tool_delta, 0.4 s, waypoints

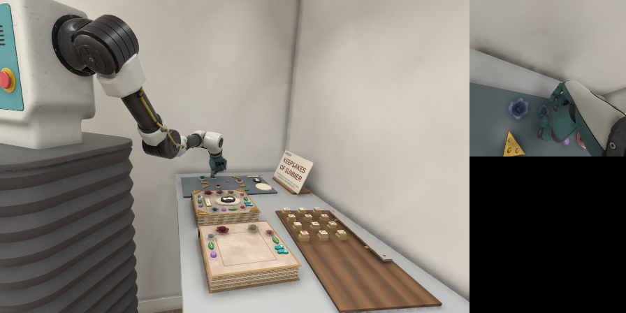R -80 378 1166, 0 100 0, 16 0 99, 19, tips 17 23 106, 17 71 108, 7 44 74, -10 40 66, -22 39 60. Base. Camera 398, 1 23 97, 100 -5 0

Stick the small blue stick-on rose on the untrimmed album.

R500500517500500499501t500500500i499500499m500500499l500500500 B500500500
